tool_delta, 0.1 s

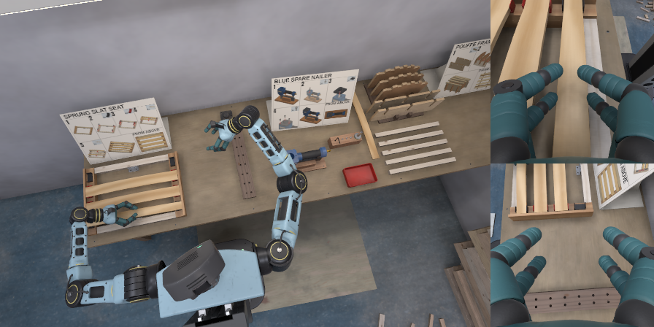R -132 1085 469, -68 73 -9, -14 -1 99, 63, tips 19 -40 131, 19 40 131, -19 40 131, -19 -40 131. L -507 1325 205, 80 58 17, 20 0 -98, 14, tips 19 13 127, 19 -17 131, -19 -24 130, -19 24 130. Base. Camera 1400, 1 95 32, 100 -1 0

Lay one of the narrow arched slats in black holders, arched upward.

R500500500500500500501t500500500i500500500m500501500r500500500 L497500503500503500500t500500500i500500500m500521492r500478493 B500500500
